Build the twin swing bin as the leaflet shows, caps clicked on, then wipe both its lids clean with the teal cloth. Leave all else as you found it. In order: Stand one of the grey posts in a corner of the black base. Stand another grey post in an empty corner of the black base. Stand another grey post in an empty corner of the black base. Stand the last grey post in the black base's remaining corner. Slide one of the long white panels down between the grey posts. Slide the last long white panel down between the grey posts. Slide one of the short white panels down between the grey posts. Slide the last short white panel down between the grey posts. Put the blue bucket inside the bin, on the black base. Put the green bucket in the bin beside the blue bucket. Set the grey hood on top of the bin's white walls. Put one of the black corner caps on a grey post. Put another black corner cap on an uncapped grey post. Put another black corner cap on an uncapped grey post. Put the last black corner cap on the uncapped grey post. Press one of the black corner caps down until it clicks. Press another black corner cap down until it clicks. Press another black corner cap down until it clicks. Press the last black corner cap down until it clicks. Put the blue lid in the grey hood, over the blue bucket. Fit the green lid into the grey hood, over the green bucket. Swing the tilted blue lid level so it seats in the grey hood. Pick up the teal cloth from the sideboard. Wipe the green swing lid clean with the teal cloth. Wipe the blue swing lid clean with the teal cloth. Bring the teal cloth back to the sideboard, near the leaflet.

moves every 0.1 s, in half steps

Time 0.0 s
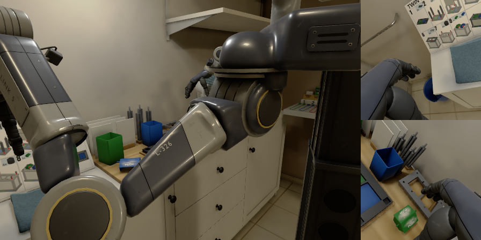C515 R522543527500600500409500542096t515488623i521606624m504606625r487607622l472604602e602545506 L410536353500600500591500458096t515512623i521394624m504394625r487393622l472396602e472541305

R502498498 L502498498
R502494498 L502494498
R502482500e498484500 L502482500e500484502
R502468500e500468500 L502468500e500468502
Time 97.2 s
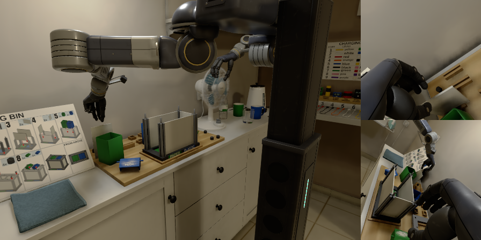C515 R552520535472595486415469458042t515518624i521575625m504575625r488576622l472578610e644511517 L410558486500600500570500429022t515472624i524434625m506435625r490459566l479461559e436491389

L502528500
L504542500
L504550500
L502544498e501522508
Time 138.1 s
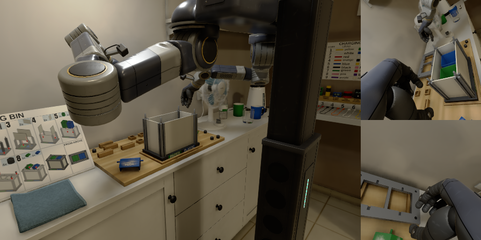C515 R506561558486599504460490591030t515525624i521569626m504570625r488570621l472572610e603520542 L452524445512596525464528411024t515481624i515426625m506457574r490460566l479461559e464510345

R463532516496536494500 L486474433506518500500
R463532518496538494500 L491482454504512498500
R463534518498538496500e418508501 L497492478
R465532518498536496500e420504497
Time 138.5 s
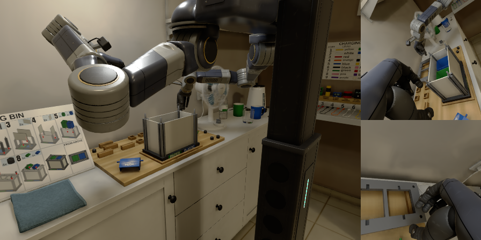C515 R498568562491600504487495599030t515525624i521569626m504570625r488570621l472572610e585523543 L450520434514595528457532416024t515481624i515426625m506457574r490460566l479461559e468512342

R465532518496536496500e419504493
R465532518496538496500
R465530520496538496500
R463530518496536496500
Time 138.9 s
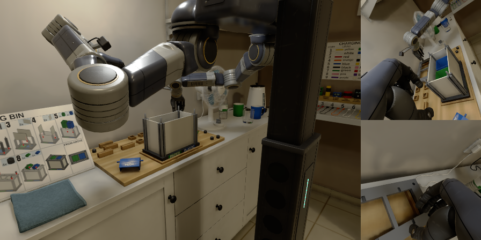C515 R491575566495600503511498599030t515525624i521569626m504570625r488570621l472572610e567524541 L450520434515595527456531416024t515481624i515426625m506457574r490460566l479461559e467511342

R463532518498536496500
R467532518498534496500
R475530514498528496500
R485528511498520498500
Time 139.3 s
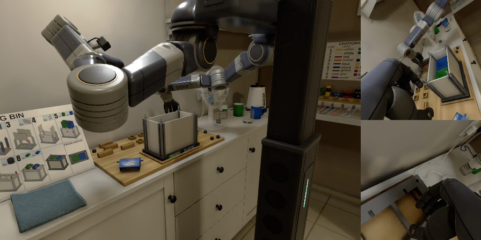C515 R483582569499600500537500593030t515525624i521569626m504570625r488570621l472572610e550523534 L450520434515595527456531415024t515481624i515426625m506457574r490460566l479461559e467511342

R494516506
R502504502
hold
hold
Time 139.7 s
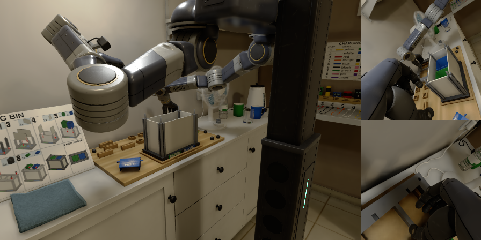C515 R481585570500600500543500590030t515525624i521569626m504570625r488570621l472572610e547523532 L450520434515595527456531415024t515481624i515426625m506457574r490460566l479461559e467511342

hold
hold
L504500500
R504498502 L506500502
hold
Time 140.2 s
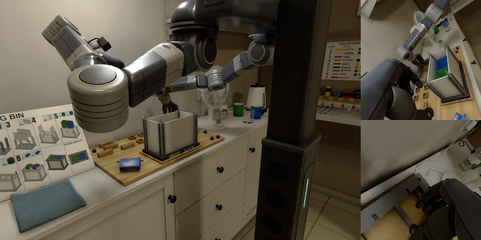C515 R481585571500600500543500591030t515525624i521569626m504570625r488570621l472572610e547523532 L450520434515595527457531416024t515481624i515426625m506457574r490460566l479461559e468512342

hold
hold
R502510500
R502524500
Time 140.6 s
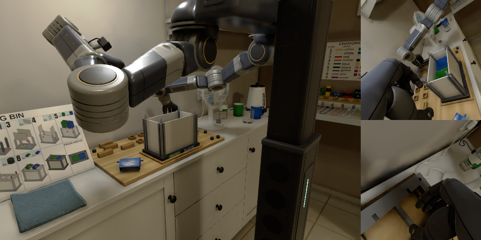C515 R481586571500600500542500591030t515525624i521569626m504570625r488570621l472572610e547524532 L450520434515595527456531416024t515481624i515426625m506457574r490460566l479461559e468512343

R504536500
R504542500e489506487
R504538500
R502526500
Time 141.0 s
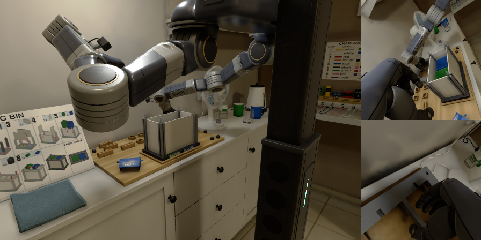C515 R481595571500600500542500591030t515525624i521569626m504570625r488570621l472572610e545525529 L450520434515595527456531415024t515481624i515426625m506457574r490460566l479461559e468511342

R504514500
hold
hold
hold
Rt500505500i500494500m500496500r500495500l500495500
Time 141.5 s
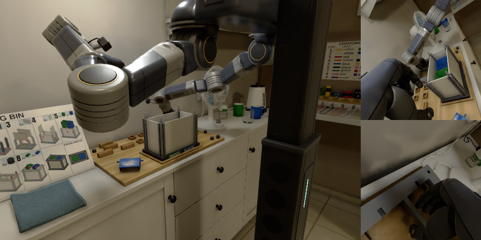C515 R481596571500600500543500591030t515525624i521569626m504570625r488570621l472572610e545526529 L450520434515595527456531416024t515481624i515426625m506457574r490460566l479461559e468511342

hold
Ri500494500m500495500r500495500l500495500
Rt500504500i500494499m500495500r500495500l500494500
Rt500504500i500494500m500496500r500495500l500494500 L504498500
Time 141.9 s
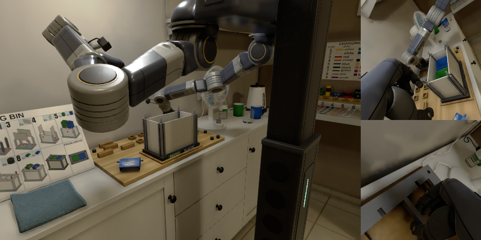C515 R481596571500600500543500591019t515530624i521563626m504564625r488564622l472566610e545526529 L450520434515595527457531416024t515481624i515426625m506457574r490460566l479461559e468511342

Ri500494500m500495500r500495500l500494500
Rt500504500i500501500m500495500r500495500l500494500
Rt500504500m500495500r500495500l500494500
Rt500499500m500495500r500495500l501493500
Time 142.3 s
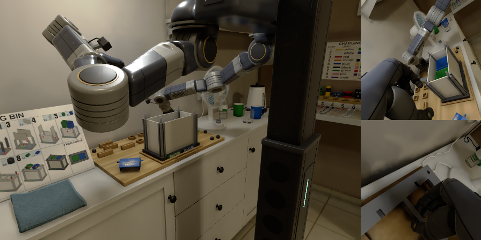C515 R481596571500600500542500591011t515534625i521561626m504558625r488557622l472557610e545526529 L450520434515595527456531416024t515481624i515426625m506457574r490460566l479461559e468511342

Rm500495500r500495500
Rm500495500r500495500
Rm500495500
Rt501516495i500492497m500497498r500499500l500501499
